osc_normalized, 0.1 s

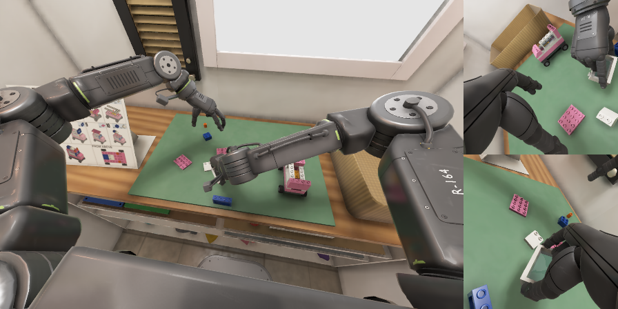R 391 98 81, -1 4 -100, 81 59 1, 39, tips 13 9 104, 13 82 106, 5 37 53, -8 34 48, -18 35 43. L 521 154 182, 0 0 -100, 0 100 0, 81, tips 13 10 103, 20 -88 105, 5 -89 105, -8 -34 55, -18 -33 50. Base. Head 8 51. Camera 129 13 536, 62 9 -78, 15 -99 0

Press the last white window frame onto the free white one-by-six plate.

[0.037, -0.057, -0.024, -0.094, -0.101, 0.130, 0.41, 0.000, 0.000, 0.000, 0.000, 0.000, 0.000, 0.000, 0.000, 0.000, 0.000, 0.000, 0.000, 0.000, 0.000, 0.000, 0.000, 0.000, 0.000, 0.000, 0.000, 0.000, -1.00, 0.000, 0.000, 0.000, 0.000, 0.000, 0.000, 0.000, 0.000, 0.000, 0.000, 0.000, 0.000, 0.000, 0.000, 0.000, 0.000, 0.000, 0.000, 0.000, 0.000]
